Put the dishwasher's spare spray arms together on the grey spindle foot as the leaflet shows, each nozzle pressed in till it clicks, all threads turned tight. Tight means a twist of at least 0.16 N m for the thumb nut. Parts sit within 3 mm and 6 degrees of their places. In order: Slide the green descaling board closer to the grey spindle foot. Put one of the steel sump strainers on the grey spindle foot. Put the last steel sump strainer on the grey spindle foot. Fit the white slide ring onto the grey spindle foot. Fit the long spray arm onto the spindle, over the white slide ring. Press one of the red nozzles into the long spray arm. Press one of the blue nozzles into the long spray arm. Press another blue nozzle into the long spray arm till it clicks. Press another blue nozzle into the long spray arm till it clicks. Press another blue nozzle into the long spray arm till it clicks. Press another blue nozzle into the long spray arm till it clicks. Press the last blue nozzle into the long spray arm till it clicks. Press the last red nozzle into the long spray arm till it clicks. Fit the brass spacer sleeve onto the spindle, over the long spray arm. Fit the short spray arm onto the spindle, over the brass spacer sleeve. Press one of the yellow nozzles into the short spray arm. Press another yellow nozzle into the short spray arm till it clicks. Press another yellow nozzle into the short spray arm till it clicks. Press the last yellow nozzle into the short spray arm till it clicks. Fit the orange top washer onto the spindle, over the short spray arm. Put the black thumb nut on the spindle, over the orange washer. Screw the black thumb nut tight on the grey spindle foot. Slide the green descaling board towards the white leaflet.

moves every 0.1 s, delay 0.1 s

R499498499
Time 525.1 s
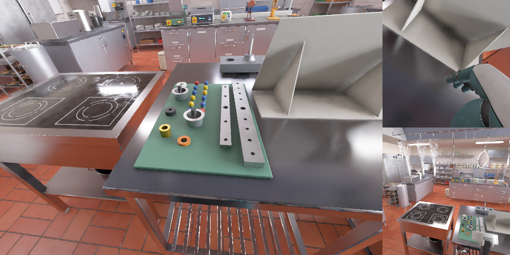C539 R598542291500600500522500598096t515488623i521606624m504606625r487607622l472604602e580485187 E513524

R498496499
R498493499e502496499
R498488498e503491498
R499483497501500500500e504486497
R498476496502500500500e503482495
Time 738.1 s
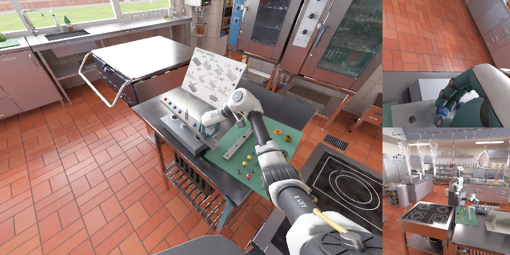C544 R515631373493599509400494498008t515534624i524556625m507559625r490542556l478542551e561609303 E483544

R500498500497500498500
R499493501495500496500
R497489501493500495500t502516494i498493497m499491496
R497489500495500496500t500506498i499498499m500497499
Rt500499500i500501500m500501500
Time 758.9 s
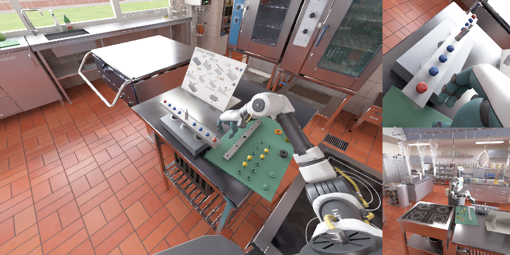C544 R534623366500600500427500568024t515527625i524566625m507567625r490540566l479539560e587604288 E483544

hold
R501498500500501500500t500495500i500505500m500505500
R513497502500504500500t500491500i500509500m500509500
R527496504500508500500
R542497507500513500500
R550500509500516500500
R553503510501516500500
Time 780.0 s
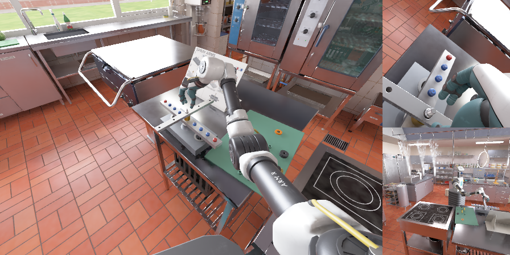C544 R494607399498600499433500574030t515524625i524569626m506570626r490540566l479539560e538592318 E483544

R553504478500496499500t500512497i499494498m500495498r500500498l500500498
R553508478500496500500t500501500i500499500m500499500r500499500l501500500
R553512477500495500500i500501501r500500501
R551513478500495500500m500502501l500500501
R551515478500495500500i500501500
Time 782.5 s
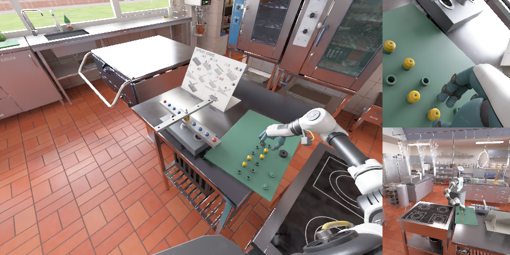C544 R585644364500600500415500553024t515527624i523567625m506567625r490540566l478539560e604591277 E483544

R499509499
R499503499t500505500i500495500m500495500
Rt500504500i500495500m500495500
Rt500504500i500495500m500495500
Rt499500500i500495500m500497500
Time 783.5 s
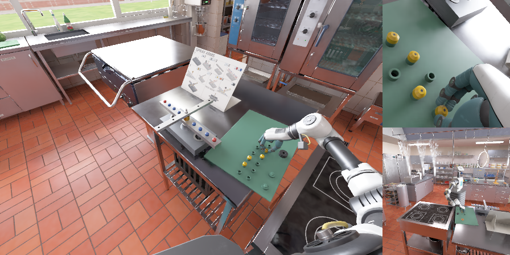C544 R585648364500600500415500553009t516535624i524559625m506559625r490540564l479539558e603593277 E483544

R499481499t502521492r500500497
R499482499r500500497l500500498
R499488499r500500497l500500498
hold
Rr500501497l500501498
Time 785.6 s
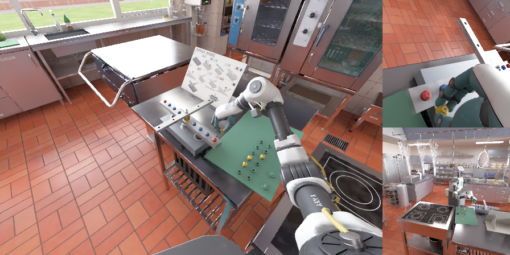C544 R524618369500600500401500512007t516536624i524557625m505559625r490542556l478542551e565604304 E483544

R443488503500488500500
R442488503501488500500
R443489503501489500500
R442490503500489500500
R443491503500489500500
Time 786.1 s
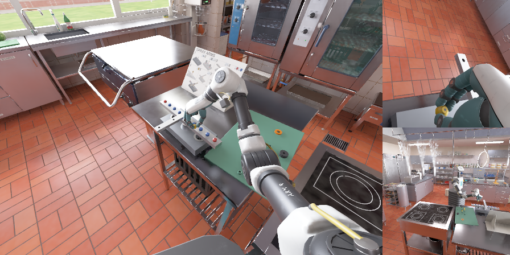C544 R498614371500600500400500494008t515535624i523557625m507560625r490543556l478542551e544602312 E483544

R442492503501488500500t502521492m499489495
R442494503501488500500
R444497502501489501500
R456503501500491501500
R469507501500494500500
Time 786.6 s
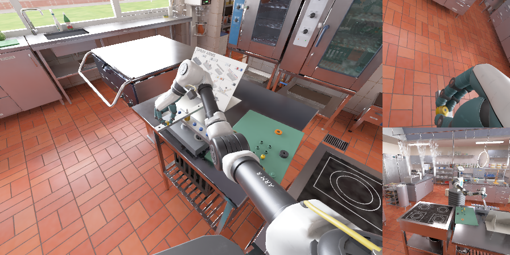C544 R469612373500600500404500474008t515535624i524558625m506560625r490543556l478542551e522590317 E483544

R484505501501497500500
hold
hold
hold
R499499498
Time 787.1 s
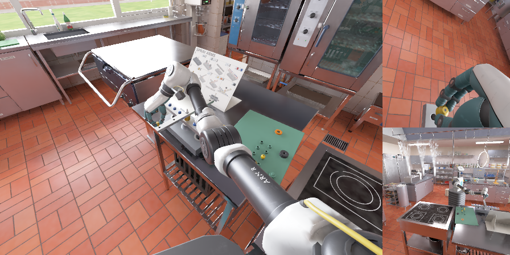C544 R461614374500600500405500468008t515535624i524558625m506560625r490543556l478542551e516585318 E483544

hold
hold
R499499498
hold
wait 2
R501502498497500503500
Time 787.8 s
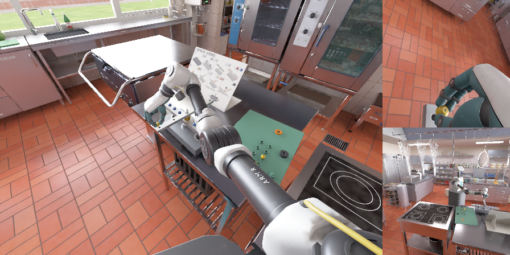C544 R460614374500600500405500468008t515535624i524558625m506560625r490543556l478542551e516585318 E483544

R503506498494500505500
R503513499
R501516499
R501512499
R502503501
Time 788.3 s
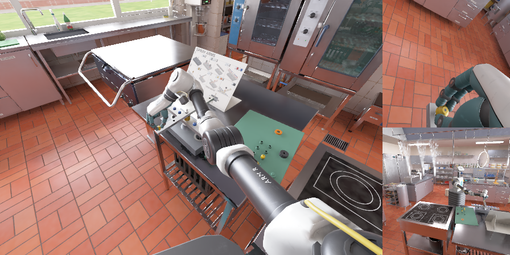C544 R461620373495600495405494468008t515535624i524558625m506559625r490543556l478542551e518586318 E483544

R502500500502500498500
R500502499504500496500
R498504497506500494500
R497505497507500492500
R498504497
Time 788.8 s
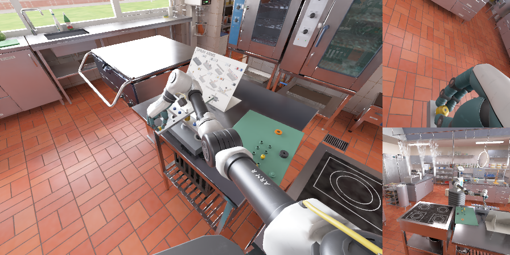C544 R462621374501600501405501468008t515535624i524558625m506559625r490543556l478542551e517587318 E483544

hold
Rt503521492
hold
hold
R499506498501500498500
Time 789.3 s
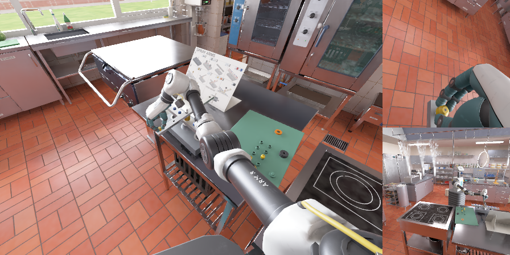C544 R462622374504600503405505468008t515535624i524558625m506559625r490543556l478542551e516589317 E483544

R499511498503500496500
R500515499503500496500
R501515499502500497500
R501513499
R501513499
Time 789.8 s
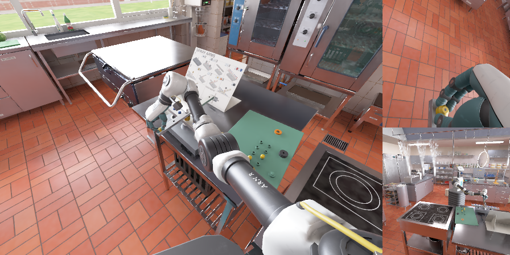C543 R461623375508599508406510468008t515535624i524558625m506559625r490543556l478542551e515590317 E483544

R501507500497501501500
R501500501494501503500
R501491501492500507500
R502484501491500510500t501516494i499493497m500492496
R502484500493500508500t500505499i499497499m500497499
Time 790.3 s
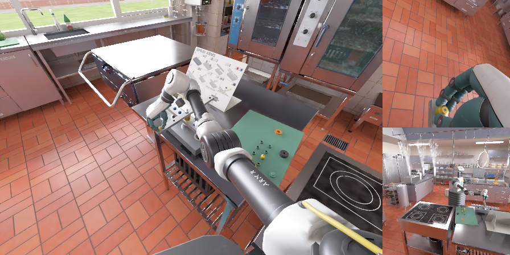C544 R462620374499600499405499468008t516535624i524558625m506559625r490543556l478542551e518586317 E483544

R501490498t500498500i500501500m500501500
Rt500496500i499502500m500502500
R499497497501500500500t500495500i500504500m500504500
R498490498503500498500t500494500i500507499m500506499r500498503l500498504
R498484498504500496500i500506500r500499503l500499503
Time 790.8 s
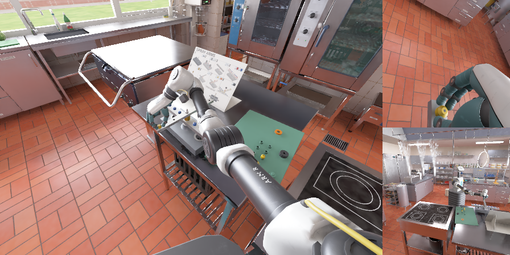C544 R462617374497600497405496468018t515530624i524563625m506564625r490543557l478541551e518585318 E483544

R499486498m500503500r500498507l501498506
Rr500500504
R500498498501500500500r500500504l500500503
Rr500500502l500500502
Rm500499500r500500502l500500502
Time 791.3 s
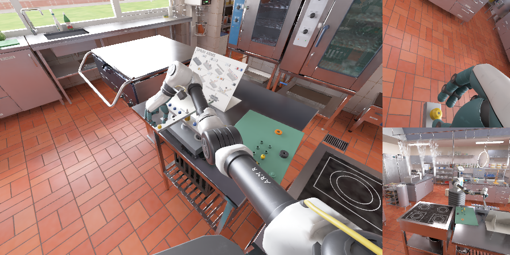C544 R462613374500600500405500468025t515527624i524567625m506567625r490542563l478540557e517585318 E483544

hold
Rr500499501
Rr500499501
R500498499
hold
Rr500500501
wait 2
R489498495
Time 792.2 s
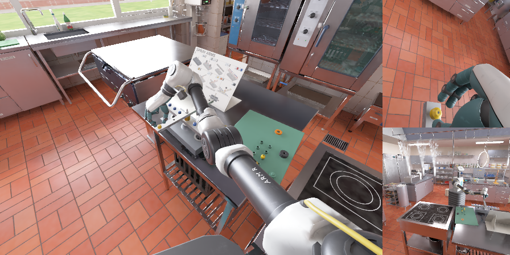C544 R462613374499600500405500468024t515527624i524567625m506566625r490540566l478539559e517585318 E483544

R481497492
R483500493
R493504496
R499511498
R499517498
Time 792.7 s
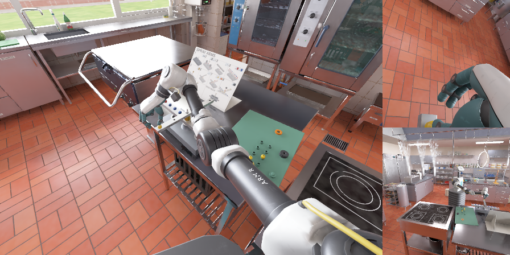C544 R457615372500600500405500468024t515527624i524567625m506566625r490540566l478539559e515586317 E483544

R498521499
R497519501
R498514500t499500500
R499512499499500499500t499500501
R498506499t499500501
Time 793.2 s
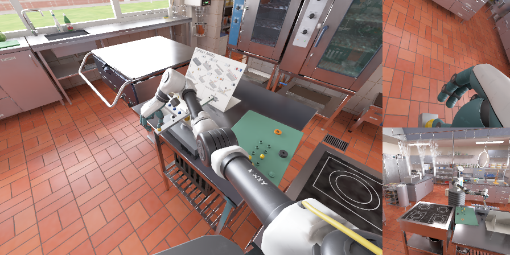C544 R456619374500600502405500468024t515527623i524567625m506566625r490540566l478539559e513586318 E483544

R498498499
R499489500
R501481500
R504477500
R508479499
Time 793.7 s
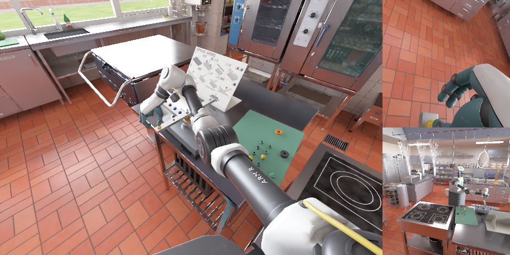C544 R457614373500600500405500468024t515527624i524567625m506566625r490540566l478539559e514583318 E483544

R512484501
R512489503
R507494502
hold
hold
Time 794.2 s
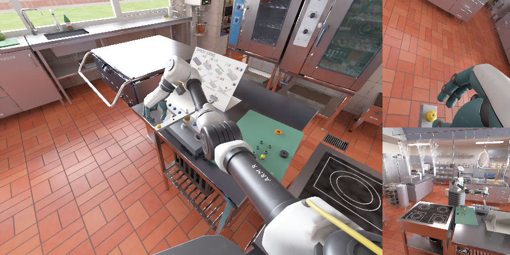C544 R461609374500600500405500468024t515527624i524567625m506566625r490540566l478539559e516582319 E483544

hold
R509488501500499500500m500501500
R521480504500500500500
R537482508500504500500
R548494508500509500500
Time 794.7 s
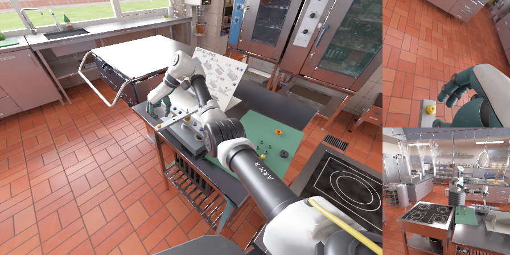C544 R469604377500600500405500469024t515527624i524567625m506567625r490540566l478539559e521581321 E483544

R555504506500512500500
R555508502500512500500
R554511499500510500500
R554513496500509500500
R553515494499508499500
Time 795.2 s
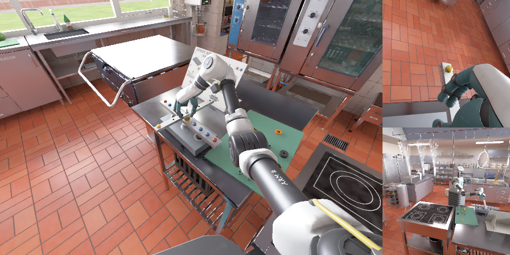C544 R494608378499600501401499487024t515527624i524567625m506567625r490540566l478539559e537591319 E483544

R553516492499507499500
R551516489500506500500
R552517486500505500500
R551518484
R550518483500502499500
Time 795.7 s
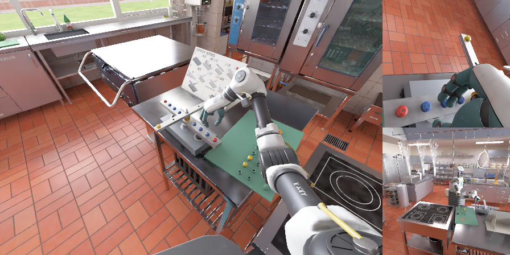C544 R524618373499600500400499498024t515527624i524567625m506567625r490540566l478539559e563600308 E483544

R549519481
R548519479500500500500
R547520477500498500500
R546520476500497500500
R544522474499495500500
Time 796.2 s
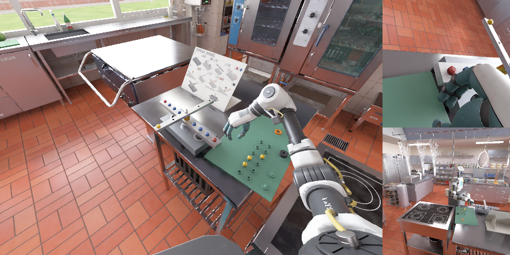C544 R546628364500600501400500498024t515527624i524567625m506567625r490540566l478539559e580602297 E483544

R540523474499494500500
R531523478500494500500
R520520484500495499500
R509512491
R502503497
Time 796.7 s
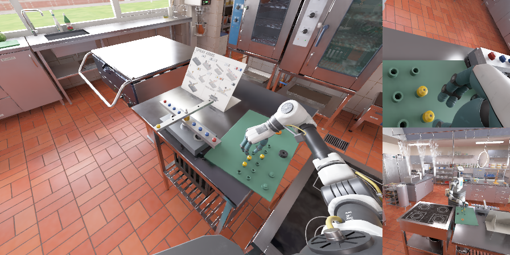C544 R563640354500600500401500489024t515527624i524567625m506567625r490540566l478539559e594600285 E483544

hold
hold
hold
hold
R499506499500502500500
R499514499500505500500
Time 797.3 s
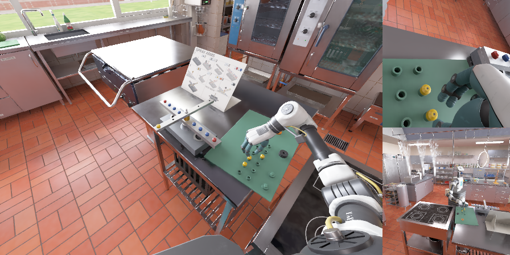C544 R563640354500600500401500489024t515527624i524567625m506567625r490540566l478539559e594600285 E483544

R499518499
R499516499t500505500i500495500m500495500
R498510499
R498504499t500505500i500495500m500495500
Rt500505500i500495500m500495500
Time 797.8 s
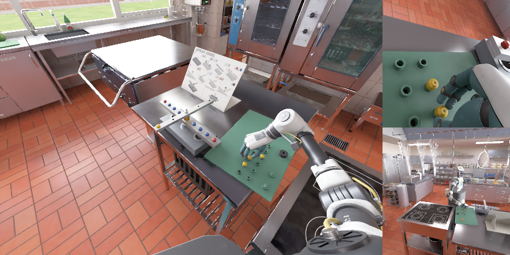C544 R563648354500600500400500493016t515531624i524562625m506563625r490540566l478539559e593602283 E483544

Rt500504500i500495500m500495500
Rt500499500i500494500m500495500
Rt500505499i499497499m500498499
Rt501515495i499495498m500495497r500500498l501500499
R500498499t503524491i498493496m500492495r500500497l501500497
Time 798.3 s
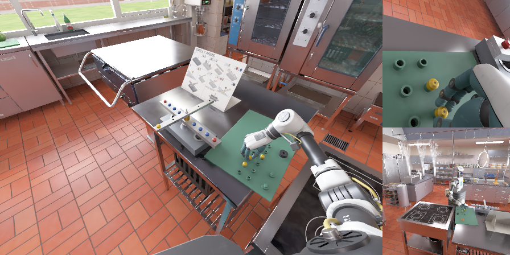C544 R563648354500600500400500493011t515532625i524558626m506559626r490540566l478539559e593602283 E483544

R500492499t503524491i498490496m500490495
R499485499i498488496m499489495r500500497
R499481499m499488495r500500497l500500498
R498482499l500500498
R499488499r500500497l500501498
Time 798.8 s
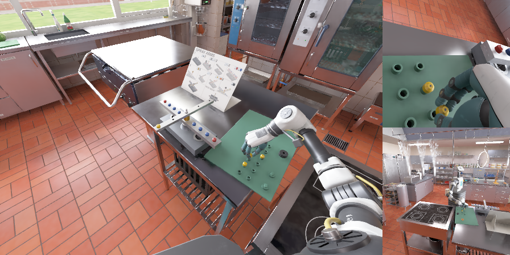C544 R563642354500600500400500493008t515535624i525557625m506560625r490540561l479539555e594600283 E483544

hold
Ri497490496r500501497l500501498
hold
hold
Rt502518493i498492496m500490495r499501498l500501498
